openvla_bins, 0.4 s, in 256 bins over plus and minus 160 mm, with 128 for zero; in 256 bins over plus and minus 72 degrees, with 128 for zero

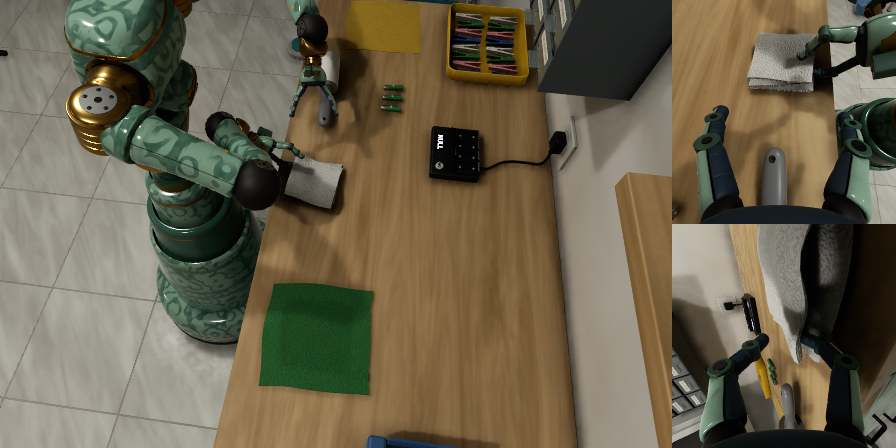R -86 -141 1083, 89 34 31, -43 39 81, 24, tips 0 -17 97, 0 17 97. L -48 -244 1084, 1 98 18, -98 -2 17, 83, tips 0 49 96, 0 -49 97. Camera 920, 0 -49 -87

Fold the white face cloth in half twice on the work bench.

106 125 126 128 125 130 73 128 128 128 128 128 128 128 128 128 128 128 128 255 128 128 128 128 128 128
